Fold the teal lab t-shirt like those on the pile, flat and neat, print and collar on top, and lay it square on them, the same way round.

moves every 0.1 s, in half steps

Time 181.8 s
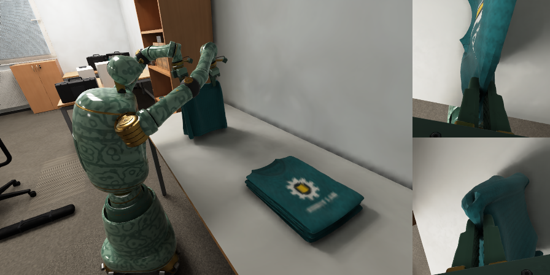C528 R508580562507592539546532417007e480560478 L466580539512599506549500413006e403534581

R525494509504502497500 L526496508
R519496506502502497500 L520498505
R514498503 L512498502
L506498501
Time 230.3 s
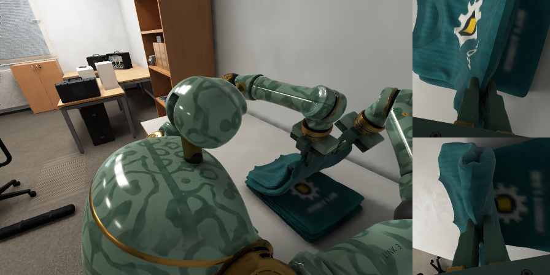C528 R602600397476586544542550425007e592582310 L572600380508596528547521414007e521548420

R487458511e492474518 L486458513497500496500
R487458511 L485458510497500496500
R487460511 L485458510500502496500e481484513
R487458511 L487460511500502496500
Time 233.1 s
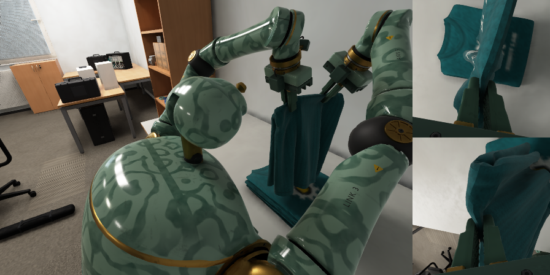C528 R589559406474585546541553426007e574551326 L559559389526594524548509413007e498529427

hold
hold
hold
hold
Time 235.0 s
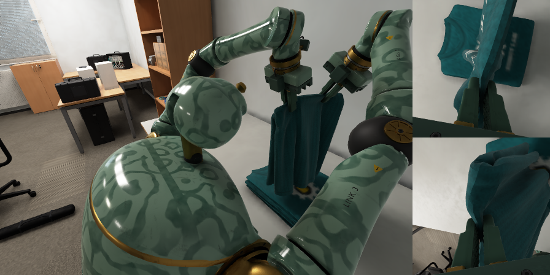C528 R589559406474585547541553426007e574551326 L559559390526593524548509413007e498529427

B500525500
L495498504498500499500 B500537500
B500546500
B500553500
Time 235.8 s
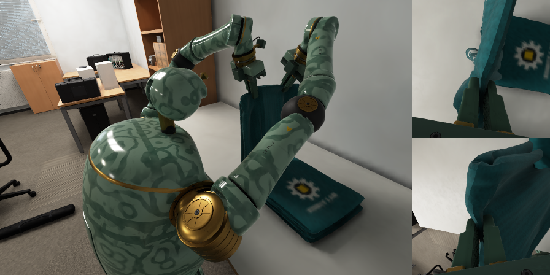C528 R569559443474585546541553426007e555551360 L539559426526594523548508413007e480529461

B500548500
B500539500
B500528500
B500516500
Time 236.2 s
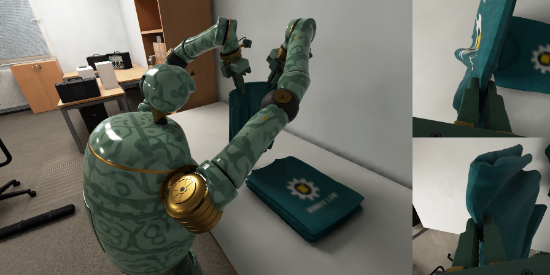C528 R561559456474585546541553426007e547551374 L532559439526594523548508413007e472529476

hold
hold
hold
hold
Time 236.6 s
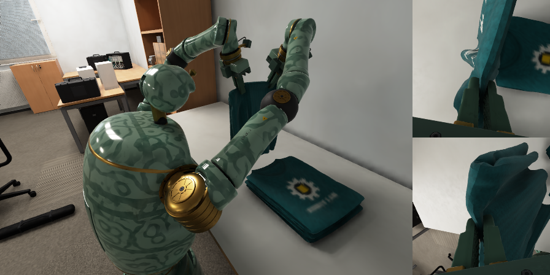C528 R562559455474585546541553426007e547551376 L532559439526594524548509413007e471529477

hold
hold
hold
hold
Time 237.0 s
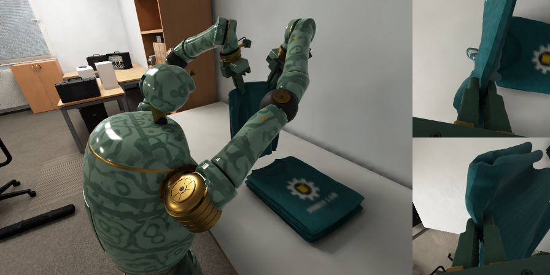C528 R561559455474585546541553426007e547551376 L532559439526594524548509413007e471529477

hold
hold
hold
hold
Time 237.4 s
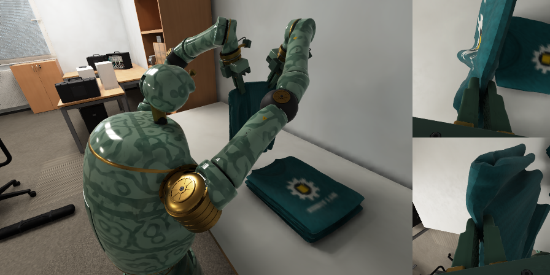C528 R561559455474585546541553426007e547551376 L532559439526594524548509413007e471529477

hold
hold
hold
hold
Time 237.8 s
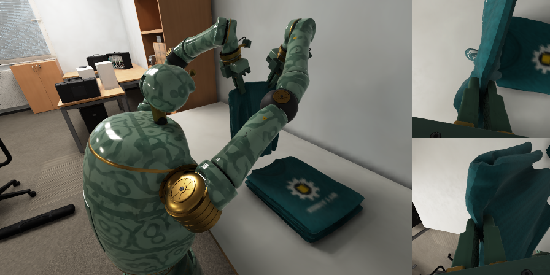C528 R561559455474585546541553426007e547551376 L532559439526594524548509413007e471529477

hold
hold
hold
hold
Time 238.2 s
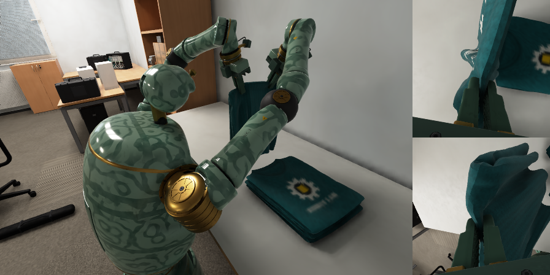C528 R561559455474585546541553426007e547551376 L532559439526594524548509413007e471529477

hold
hold
hold
hold
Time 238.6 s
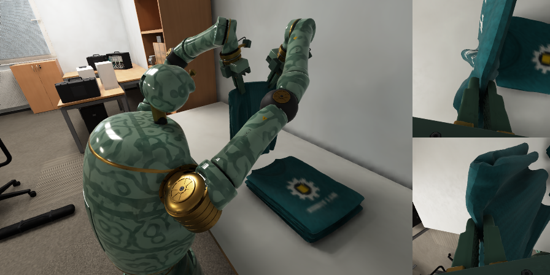C528 R561559456474585546541553426007e547551376 L532559439526594524548509413007e471529477

hold
hold
hold
hold
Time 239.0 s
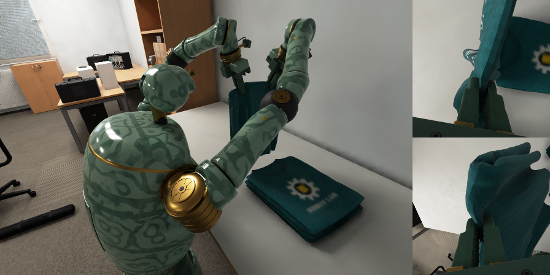C528 R561559456474585546541553426007e547551376 L532559439526594524548509413007e471529477

hold
hold
hold
hold
hold
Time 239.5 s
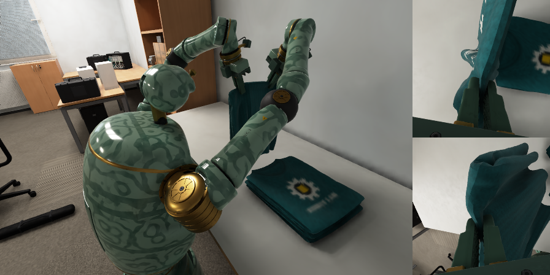C528 R561559456474585546541553426007e547551376 L532559439526594524548509413007e471529477

hold
hold
hold
hold
R500500500 L500502500
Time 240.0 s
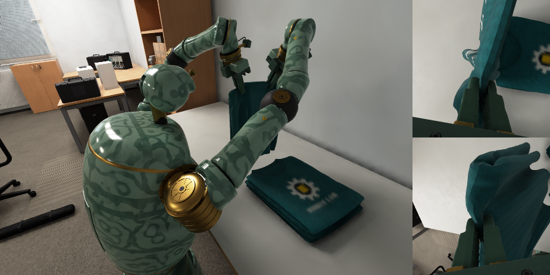C528 R561559456474585546541553426007e547551376 L532559439526594524548509413007e471529477

R502504501 L502504501499500502500
R504508500 L503508502498500503500
R506508501 L505510503497498505500
R508508502 L506512501497498505500
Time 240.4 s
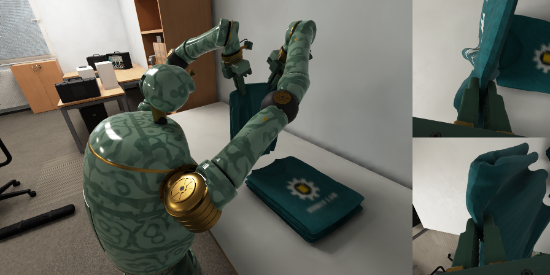C528 R563560456474585546541553426007e547552376 L533561439524594522548509413007e472530477

R505508503 L506510501497500505500
R505510503 L505510503497500505500
R505510503 L505510503498500503500
R507508504 L507512504498500503500
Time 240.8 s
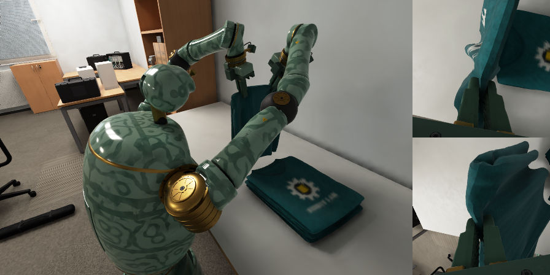C528 R564562456474585546541553426007e547553377 L534563440520596521548509413007e474531477

R505508503 L508512502497500505500
R506508501 L506510501497498505500
R509508500 L506510501497498505500
R506508501 L505510503
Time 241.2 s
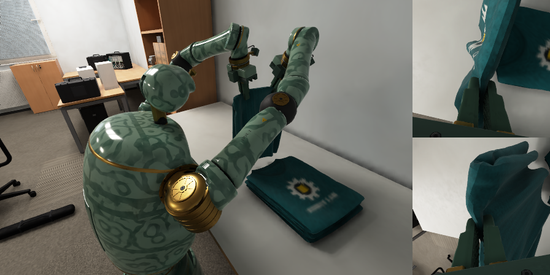C528 R566565457474585546541553426007e547554378 L536566441516597519549509413007e476533477

R505508503 L507512504498500503500
R505510503 L507512504497500505500
R506508501 L506512501497500505500e502500497
R504506500 L503508499e497496496
